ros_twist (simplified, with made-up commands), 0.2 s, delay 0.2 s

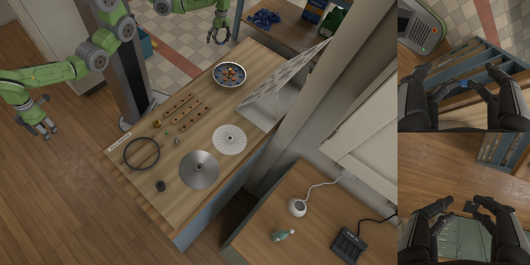R -3 -639 1002, 0 -14 -99, 100 -3 0, 36, tips 18 -26 146, 18 26 147, -18 26 147, -18 -26 147. L 397 271 893, 8 -10 -99, 77 64 0, 102, tips 18 49 152, 18 -69 148, -18 -17 145, -18 14 144. Base. Camera 725 -828 1835, -18 46 -87, 92 40 2

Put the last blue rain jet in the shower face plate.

right_twist: {linear: {x: 0.001, y: 0.002, z: 0.001}, angular: {x: 0.00, y: 0.00, z: 0.00}}
right_gripper: {position: 0.036}
right_thumb: {thumb_x: 0.000, thumb_y: 0.000, thumb_z: 0.000}
right_index: {index_x: 0.000, index_y: 0.000, index_z: 0.000}
right_middle: {middle_x: 0.000, middle_y: 0.000, middle_z: 0.000}
right_ring: {ring_x: 0.000, ring_y: 0.000, ring_z: 0.000}
left_twist: {linear: {x: 0.031, y: -0.204, z: 0.087}, angular: {x: 0.11, y: 0.08, z: -0.27}}
left_gripper: {position: 0.102}
left_thumb: {thumb_x: 0.000, thumb_y: 0.000, thumb_z: 0.000}
left_index: {index_x: 0.000, index_y: 0.000, index_z: 0.000}
left_middle: {middle_x: 0.000, middle_y: 0.000, middle_z: 0.000}
left_ring: {ring_x: 0.000, ring_y: 0.000, ring_z: 0.000}
cmd_vel: {linear: {x: 0.000, y: 0.000}, angular: {z: 0.00}}
